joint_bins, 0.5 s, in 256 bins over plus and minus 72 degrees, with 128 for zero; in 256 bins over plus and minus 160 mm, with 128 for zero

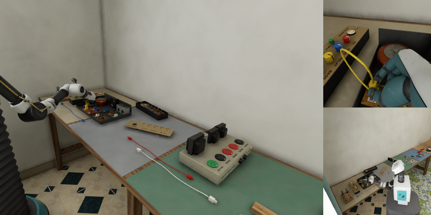R joints 23 16 84 13 -51 54, 632 -334 53, 45 43 -78, 73 -68 5, 1, tips 15 36 124, 16 58 125, 7 45 65, -10 42 57, -22 41 52. Torso joints 322. Base. Camera -630 -979 522, 93 5 -35, 8 -100 5

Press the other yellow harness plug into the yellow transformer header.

129 127 127 126 127 125 1 129 133 127 129 122 126 128 128 126 128 128 127 128 128 128 128 128 128 128
